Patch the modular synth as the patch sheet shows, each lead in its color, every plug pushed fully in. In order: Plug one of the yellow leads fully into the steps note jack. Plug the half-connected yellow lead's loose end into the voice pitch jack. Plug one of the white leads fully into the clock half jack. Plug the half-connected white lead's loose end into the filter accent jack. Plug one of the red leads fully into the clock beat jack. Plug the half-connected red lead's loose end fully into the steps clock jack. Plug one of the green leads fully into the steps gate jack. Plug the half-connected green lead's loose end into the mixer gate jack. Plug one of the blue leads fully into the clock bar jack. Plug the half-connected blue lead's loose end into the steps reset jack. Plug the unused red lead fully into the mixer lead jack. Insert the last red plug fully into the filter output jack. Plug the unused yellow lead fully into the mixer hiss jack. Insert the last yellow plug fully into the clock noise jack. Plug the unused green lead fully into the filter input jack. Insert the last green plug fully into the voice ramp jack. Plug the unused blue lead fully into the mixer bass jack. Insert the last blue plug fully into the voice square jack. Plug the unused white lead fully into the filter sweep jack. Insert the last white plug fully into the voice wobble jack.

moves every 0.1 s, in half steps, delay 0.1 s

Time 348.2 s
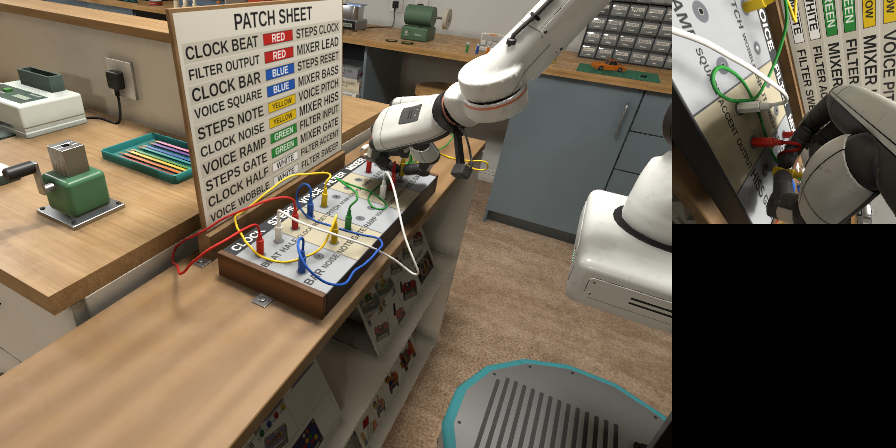C531 R540591456522577560406500534000t524553655i526578658m509564590r486561580l469559573e624458408

R500504497516500493500t502510495i502489494m500500499
R500502497510500496500t502511495
hold
Rl501500500
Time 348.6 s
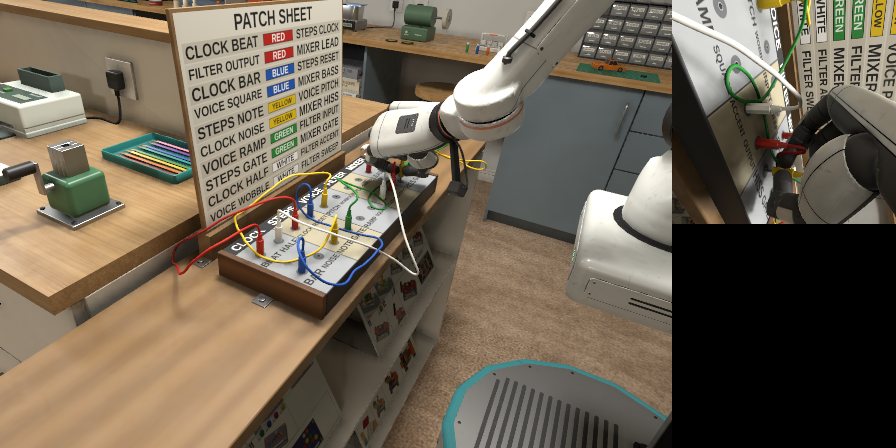C531 R539591455524571567406499534000t524553655i527578658m509564589r486561580l469560573e619459406

hold
hold
R504502501t502513494i502487493m500500501
R507504502t503518491i503482489
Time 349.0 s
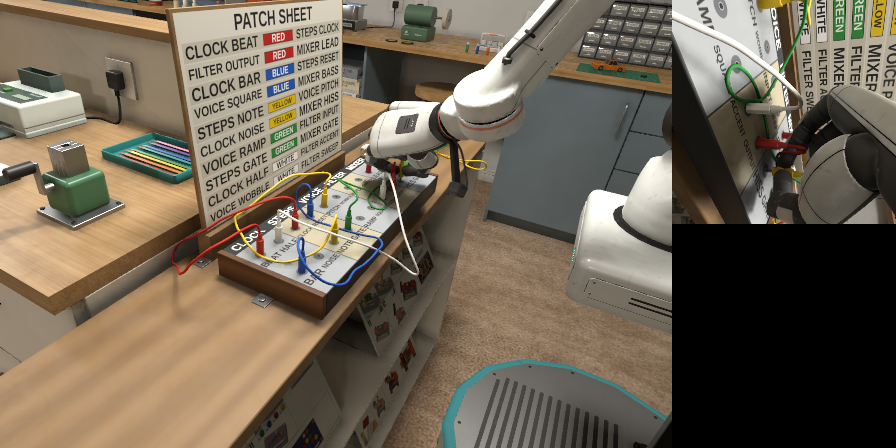C531 R539591455524571567406499534000t524553655i527578658m509564589r486561580l469560572e618459406

R508508500t503519490i504481488
R506510500
R503512500
R504512502
